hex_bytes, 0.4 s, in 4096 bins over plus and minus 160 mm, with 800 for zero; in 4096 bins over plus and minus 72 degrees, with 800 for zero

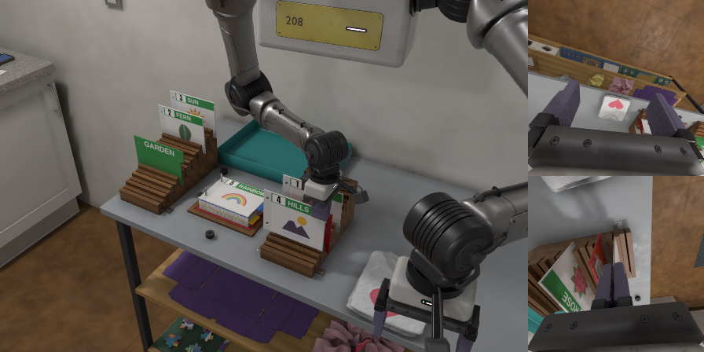R 134 763 940, -1 100 -2, -51 -3 -86, 2. L 206 556 434, 0 100 0, -92 0 40, 94. Base. Camera 943, 0 57 82, 100 0 0

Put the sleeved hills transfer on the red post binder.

5D6781617652802802FF9800800800800800800000800800800
